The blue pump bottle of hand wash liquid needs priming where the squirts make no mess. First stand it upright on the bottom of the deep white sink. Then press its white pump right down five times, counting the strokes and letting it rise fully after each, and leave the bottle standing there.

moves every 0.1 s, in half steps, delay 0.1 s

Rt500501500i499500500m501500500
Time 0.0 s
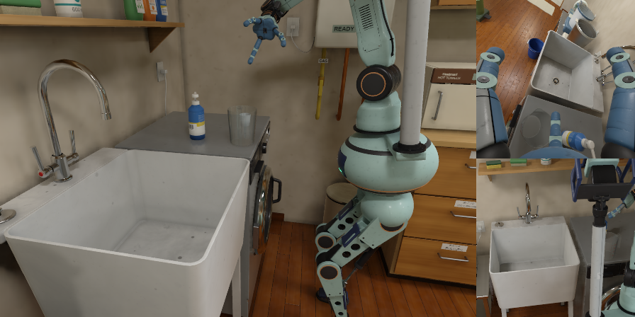C523 R517514536476547415404500528142t500418647i571541647m429541647e594455535

R496502502500504498500t500511500i491495500m509495500
R493506507498508496500t500507502i491495503m509495503
R489510511495516492500t500503499i497498499m503498499
R484516516493522489500t500501499i498499499m502499499
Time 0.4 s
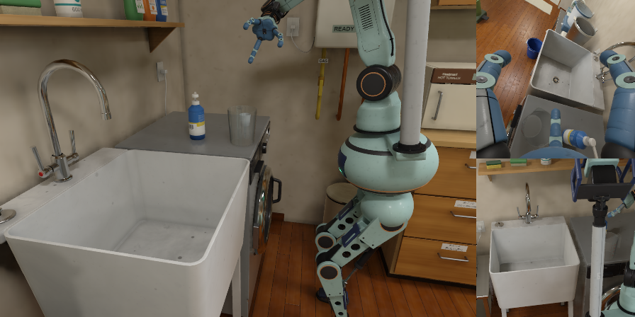C523 R515515537473546416405502532131t500426648i563537648m437537648e593455535

R480518520493528487500t500501499i500500498m500500498
R476520523492532485500t500503500i499499499m501499499
R474520523490534483500t500507502i491495502m509495502
R474520525490534483500t500516502i479488502m521488502
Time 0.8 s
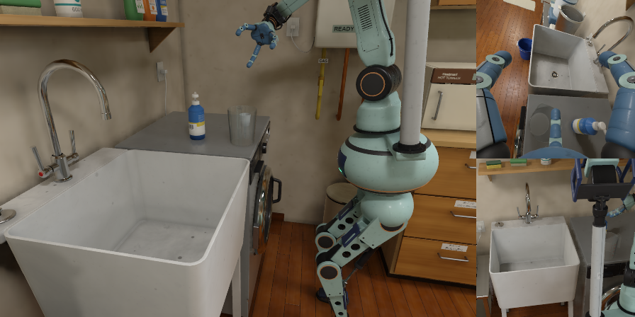C523 R510519541460545420415515550127t500428647i562536647m438536647e593455536

R474520525492534485500t500503500i494497501m506497501
R476520525492534485500t500495498i508504498m492504498
R476520523492534483500t500491498i513507498m487507498
R474520523490534483500
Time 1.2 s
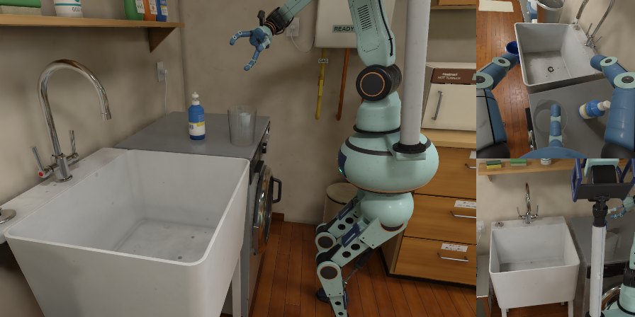C523 R505523547447546429433528568116t500432647i556532648m444532648e593455537

R474520523492534485500
R474520523492534485500
R474520523492534485500
R474520523490534483500
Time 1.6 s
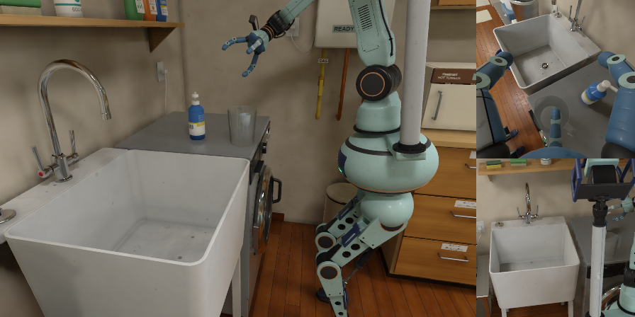C523 R498528552436549440456540580125t500429647i561535647m439535647e593455536

R474520521490534483500
R474522521492534485500
R474522519492532485500
R474522519492534483500
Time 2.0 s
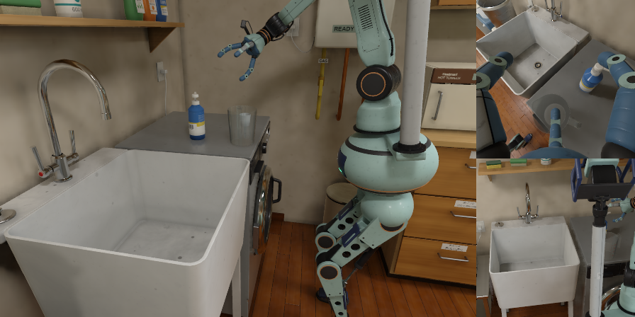C523 R493533557429554454482550585126t500429646i561535647m439535647e593455536

R474524519492534483500
R474524517492534485500
R471524515490534485500
R471526515490534483500
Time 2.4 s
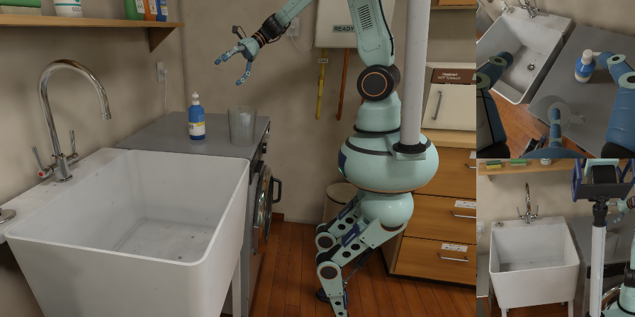C523 R486538561427560468510556582126t500429646i561535647m439535647e592455535

R473528513492534483500
R473526511492534485500
R473526507492532485500
R471530507492534483500
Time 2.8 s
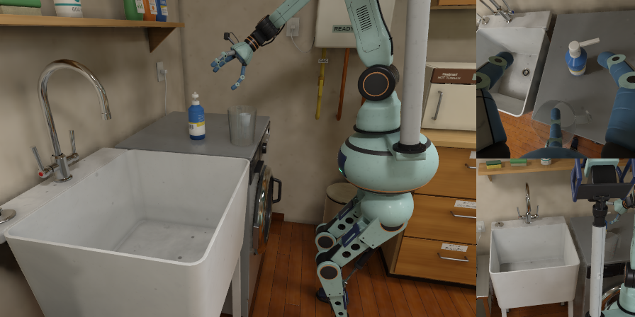C523 R480544564429568482537558572126t500429646i561535647m439535647e588456535

R474530505492532485500
R476526502493528487500
R482522500493524489500
R486514499495518492500
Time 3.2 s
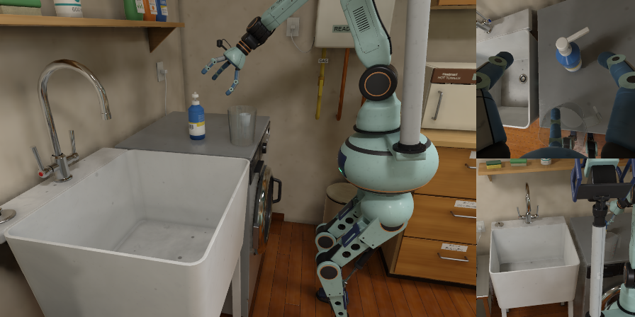C523 R475551565434575493558557559126t500429646i561535647m439535647e583458536

R494508501498510496500
R498504500
hold
hold
R498502500
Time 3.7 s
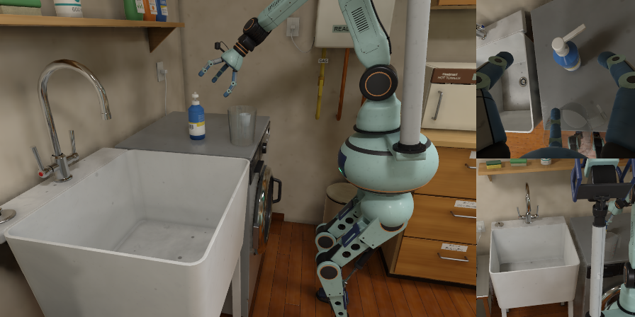C523 R474552565435576496563556554126t500429646i561535647m439535647e581459536

R492512499
R482526500
R468542503
R460558504
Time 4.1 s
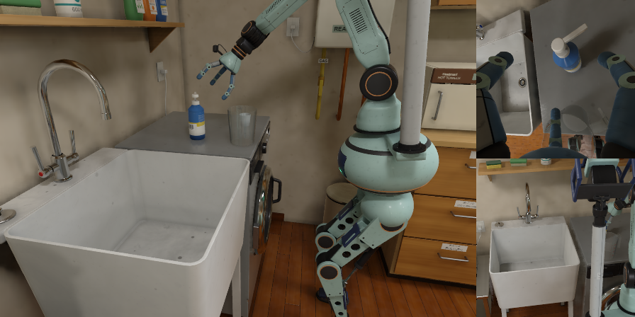C523 R471556565435576496563556554126t500429646i561535647m439535647e579460537

R454568503
R454572501
R458572498
R464566500
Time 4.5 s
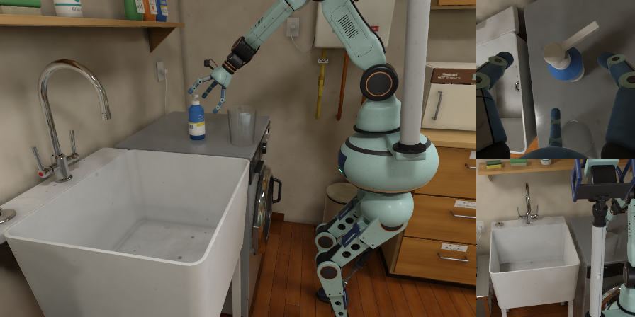C523 R462571566436577496563556554126t500429646i561535647m439535647e567468541

R472558499
R477550496t500508500i495497500m505497500
R481540496t500514500i490494500m510494500
R488528497i490494500m510494500
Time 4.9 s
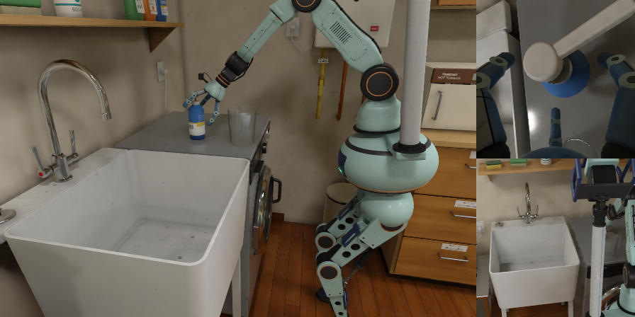C523 R456583565436577496563556554119t500434647i559534647m441534647e557477543

R494516499i490494500m510494500
Rt500503500i496498500m504498500
Rt500503500i500501500m504498500
Rt500498500m504498500
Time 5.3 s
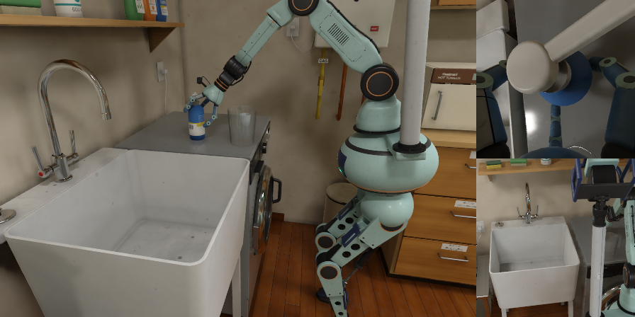C523 R454586565436576496563556554098t500443647i550528647m451528647e555479544

Rt500501500m504498500
Rt500503500m504498500
Ri501500500m504498500
Rt500503500m504498500
Rt500502500m504497500
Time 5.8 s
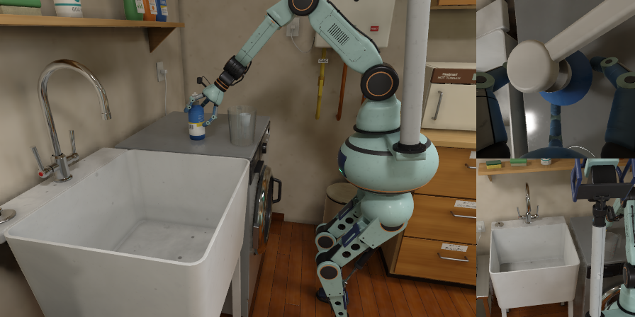C523 R454586565436576496563556554094t500446647i551530647m456525647e555479544

Rt500503500m504497500
Rt500504500m504497500
Rt500505500m504498500
Rt500505500m505498500
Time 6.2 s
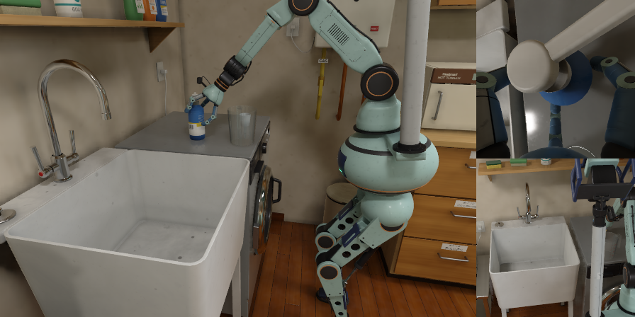C523 R454586565436576496563556554088t500450647i552530647m461522647e555479544

Rt500505500m505498500
Rt500505500m504498500
Rt500505500m504497500
Rt500505500m504497500
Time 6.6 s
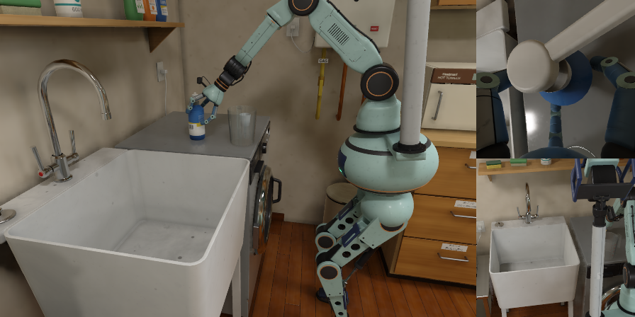C523 R454586565436576496563556554080t500456647i552530647m466520647e555479544

Rt500505500m504497500
Rt500505500m505498500
Rt500505500m505498500
Rt500505500m502499500
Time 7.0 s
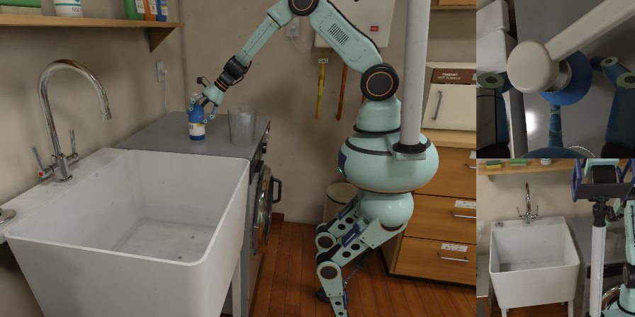C523 R454586565436576496563556554072t500462647i552530647m470517647e555479544

Rt500505500m500500499
Rt500505500
Rt500502499i497498500m504498499
Rt500507498i488493500m512493497
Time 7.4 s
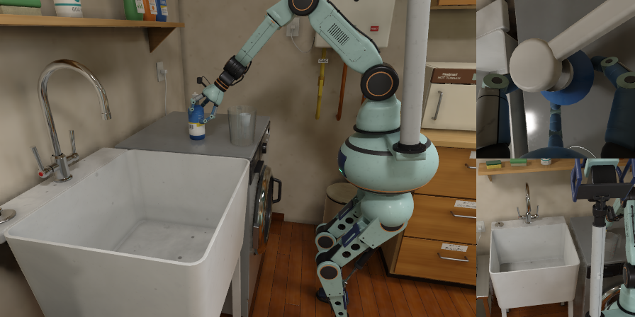C523 R454586565436576496563556554068t500468647i552530647m471516646e555479544

Rt500513496i480488499m518490494
Rt500515495i478487498m519490492
Rm518492493
Ri477487498m517494493
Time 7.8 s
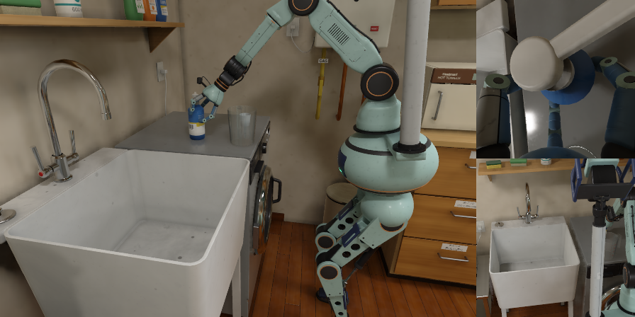C523 R455586565436576496563556554061t500471646i551529646m475512645e555479544

R498500500500500500500t500512495
Ri478487498m517495493
hold
hold
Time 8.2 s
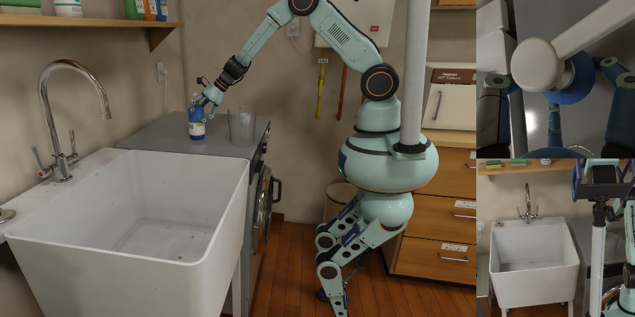C523 R455586565436577496563556554061t500471646i551529646m475512645e555479544

R500482500m518496494
R500462500
R498438496t500510496i479484498m517497493
R499428492t500509497m516499494
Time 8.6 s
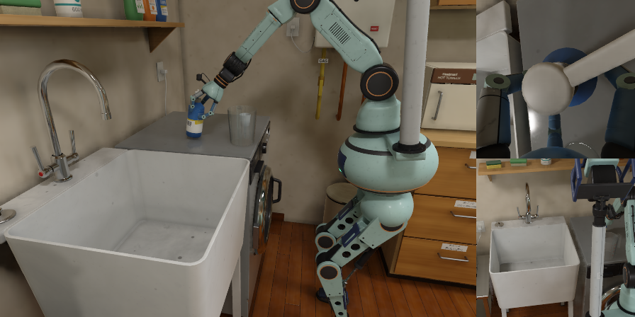C523 R454582564436577496563556554059t500473645i551531647m477511645e556478543

R501432488
R501448488
R497470494
R498488498
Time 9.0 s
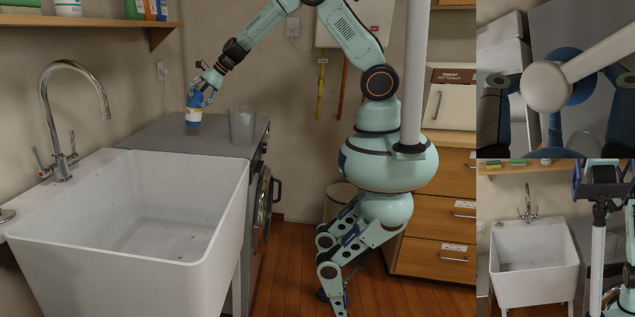C523 R454569562436576496563556554059t500473645i552530647m478511645e562472540

Ri479484498m515500494
hold
R502498496
R502498478502496500500
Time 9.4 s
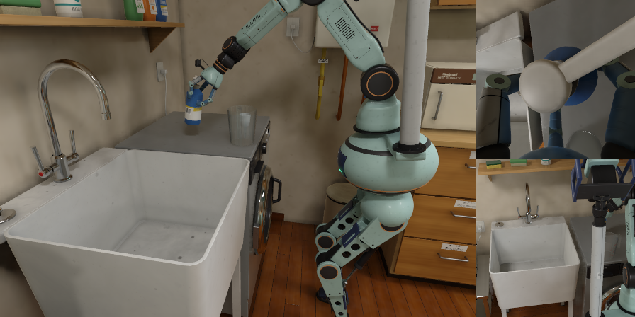C523 R454569562436577496563556554059t500473645i553529646m479512645e562472540

R499496456502492498500
R497496428500488496500
R494496408499484492500t501507497m514499495
R493496396501482488500
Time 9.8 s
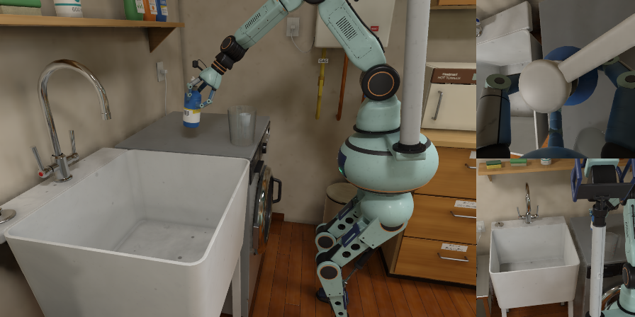C523 R454569550438578491561554558059t500473645i554529646m479513645e562471537

R493496392501480488500
R495500390501478488500
R494504388501476490500
R499512390501474494500t501507498i477486498m513500496
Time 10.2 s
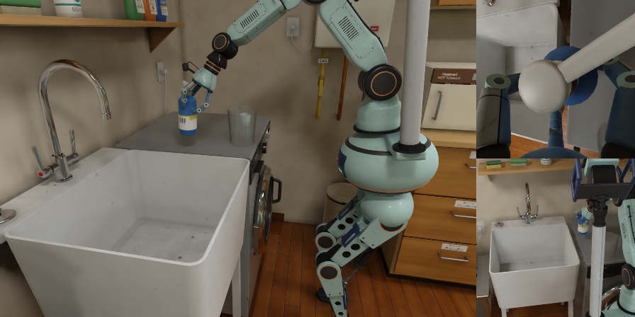C523 R452569527448584483556548567059t500473645i554529646m479513645e560471530

R501522393500474498500
R501534397500474500500
R502546401500474500500
R501558409500474500500
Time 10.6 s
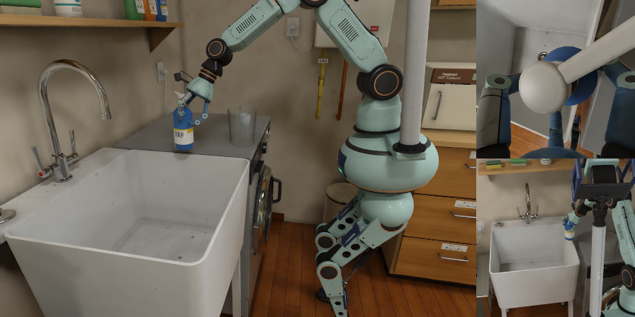C523 R453576504454585474543547577059t500473645i553529646m479513645e556474523

R501568415500476500500
R500576424498478502500
R501582432498480502500
R502586438500482502500
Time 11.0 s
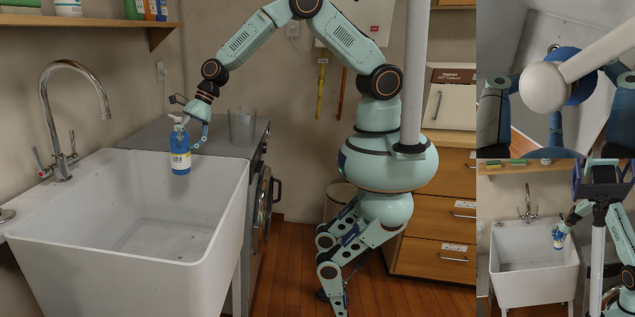C523 R453591485459585466529547583059t500473645i553529646m479513645e548483517

R502590439500482500500
R502592443500484500500
R503594447500488502500
R505596449500490502500t501506498i477487498m513501495
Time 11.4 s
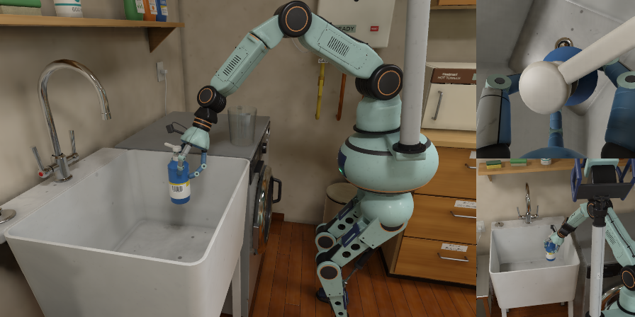C523 R454612472464585461518547586059t500473645i553529646m479513645e539496511

R505596451500492502500
R505600453500492502500
R503596455500492502500
R504590459500494502500
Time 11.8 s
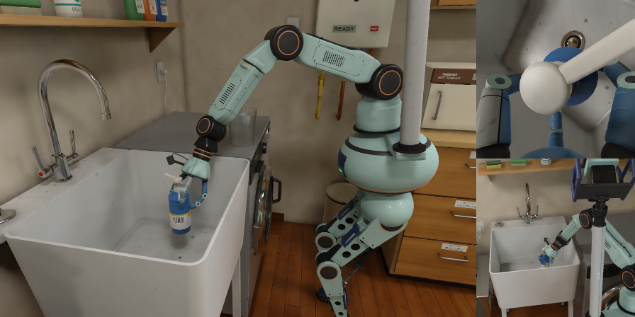C523 R455633461467585459512547588059t500474645i553530646m479513645e532512504

R505580467498496502500
R504558477498496500500
R502540484
R501518492
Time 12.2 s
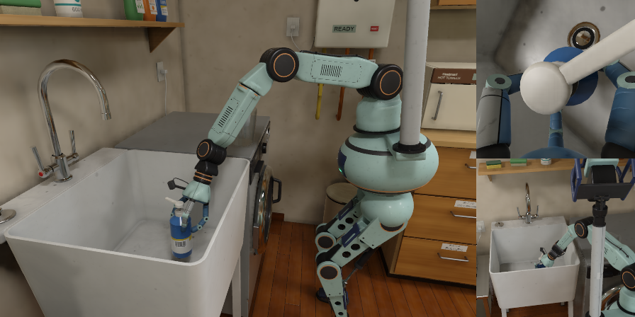C523 R456649454469585457509547588059t500474645i553530646m479513645e529528499

R500504500500500502500
hold
hold
R500510500
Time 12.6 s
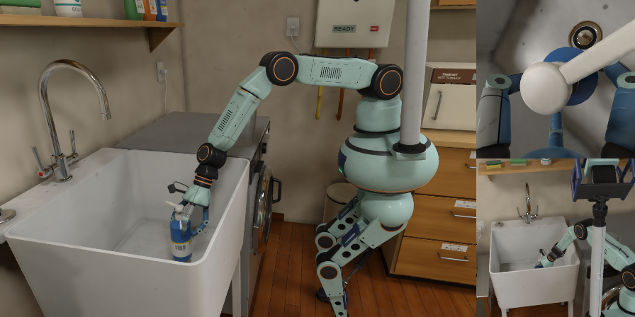C523 R456651454468585457509548588059t500474645i553530646m479513645e529530499

R500524500
R500530500
R498528500
R500524500
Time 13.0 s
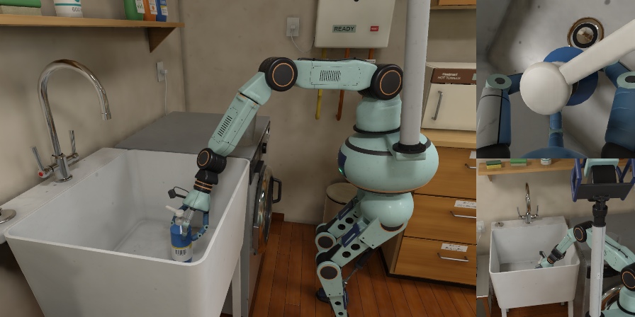C523 R456656453468585457509547588059t500474645i553530646m479513645e528535499

R500518500
R500514502
R500510502
R500504500
